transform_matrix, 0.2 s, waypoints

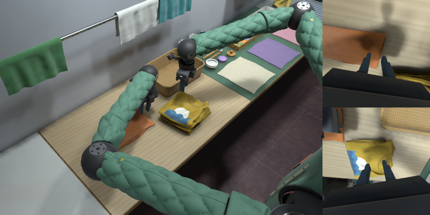R 749 -165 171, 2 -2 -100, 34 -94 3, 34. L 848 2 57, 1 14 -99, -10 -99 -14, 31. Base. Camera 144 620 1027, 48 -51 -71, -71 -70 2
right matrix: 0.939 0.342 0.022 0.749 0.343 -0.939 -0.025 -0.165 0.012 0.031 -0.999 0.171; gripper: 0.034
left matrix: 0.995 -0.097 0.014 0.848 -0.098 -0.985 0.139 0.002 0.000 -0.140 -0.990 0.057; gripper: 0.031
base: 0.000 0.000 0.000

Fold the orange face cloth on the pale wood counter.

right matrix: 0.980 0.200 -0.004 0.749 0.200 -0.980 0.024 -0.174 0.001 -0.025 -1.000 0.171
left matrix: 1.000 -0.003 0.001 0.849 -0.003 -0.993 0.117 -0.003 0.000 -0.117 -0.993 0.045
